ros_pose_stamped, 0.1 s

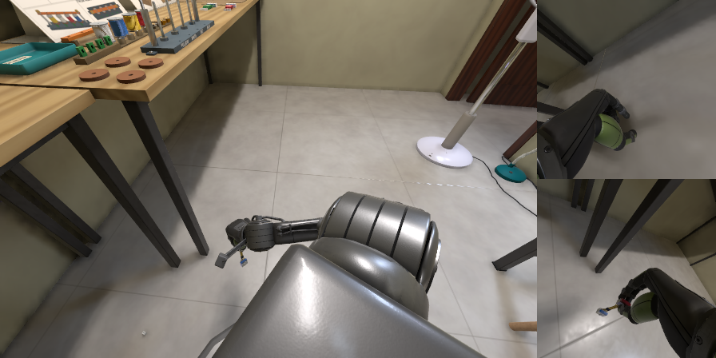R 336 -279 336, -1 -1 -100, 97 -26 0, 3, tips 15 36 125, 23 54 125, 7 54 125, -10 43 56, -22 42 51. L 262 386 77, 1 -1 -100, -59 -81 0, 14, tips 15 -27 124, 15 -67 125, 6 -44 74, -10 -40 66, -21 -39 60. Base. Head -54 46. Camera 66 -65 986, 41 -57 -72, -81 -58 0
right_pose: {position: {x: 0.3356, y: -0.2790, z: 0.3365}, orientation: {x: 0.792, y: 0.610, z: -0.006, w: 0.004}}
right_gripper: {position: 0.0034}
right_thumb: {thumb_x: 0.0147, thumb_y: 0.0356, thumb_z: 0.1246}
right_index: {index_x: 0.0232, index_y: 0.0544, index_z: 0.1252}
right_middle: {middle_x: 0.0068, middle_y: 0.0536, middle_z: 0.1252}
right_ring: {ring_x: -0.0099, ring_y: 0.0430, ring_z: 0.0561}
right_little: {little_x: -0.0220, little_y: 0.0423, little_z: 0.0508}
left_pose: {position: {x: 0.2621, y: 0.3865, z: 0.0775}, orientation: {x: 0.951, y: -0.308, z: 0.004, w: 0.003}}
left_gripper: {position: 0.0135}
left_thumb: {thumb_x: 0.0148, thumb_y: -0.0266, thumb_z: 0.1242}
left_index: {index_x: 0.0151, index_y: -0.0666, index_z: 0.1251}
left_middle: {middle_x: 0.0062, middle_y: -0.0437, middle_z: 0.0742}
left_ring: {ring_x: -0.0098, ring_y: -0.0401, ring_z: 0.0660}
left_little: {little_x: -0.0215, little_y: -0.0392, little_z: 0.0595}
base: {forward: 0.0000, left: 0.0000, turn_left: 0.000}
head: {pan: -0.950, tilt: 0.799}

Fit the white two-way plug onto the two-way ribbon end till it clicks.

right_pose: {position: {x: 0.3358, y: -0.2791, z: 0.3363}, orientation: {x: 0.793, y: 0.610, z: -0.006, w: 0.004}}
right_gripper: {position: 0.0000}
right_thumb: {thumb_x: 0.0153, thumb_y: 0.0488, thumb_z: 0.1206}
right_index: {index_x: 0.0221, index_y: 0.0490, index_z: 0.1232}
right_middle: {middle_x: 0.0058, middle_y: 0.0458, middle_z: 0.1213}
right_ring: {ring_x: -0.0101, ring_y: 0.0429, ring_z: 0.0560}
right_little: {little_x: -0.0216, little_y: 0.0423, little_z: 0.0507}
left_pose: {position: {x: 0.2621, y: 0.3865, z: 0.0776}, orientation: {x: 0.951, y: -0.308, z: 0.004, w: 0.002}}
left_gripper: {position: 0.0136}
left_thumb: {thumb_x: 0.0148, thumb_y: -0.0272, thumb_z: 0.1242}
left_index: {index_x: 0.0150, index_y: -0.0662, index_z: 0.1251}
left_middle: {middle_x: 0.0061, middle_y: -0.0437, middle_z: 0.0745}
left_ring: {ring_x: -0.0103, ring_y: -0.0401, ring_z: 0.0660}
left_little: {little_x: -0.0213, little_y: -0.0395, little_z: 0.0588}
base: {forward: 0.0022, left: -0.0007, turn_left: -0.016}
